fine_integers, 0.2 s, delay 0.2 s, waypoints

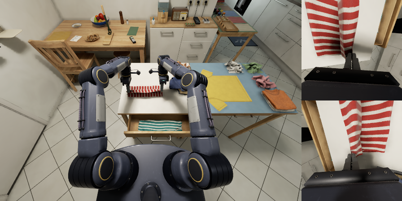R 596 -86 902, -34 0 -94, 94 0 -34, 2. L 585 172 901, -34 0 -94, -94 0 34, 2. Base. Head 0 56. Camera 47 0 1572, 55 0 -83, 0 -100 0
59628,-8634,90185,-20382,-20285,3499,170,58544,17192,90146,20350,-20328,-3525,222,0,0,0,-12,9790

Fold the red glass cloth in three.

63051,-8541,88784,-20929,-20817,2739,0,61527,17256,88785,20905,-20849,-2746,445,-89,-67,1,-15,9790
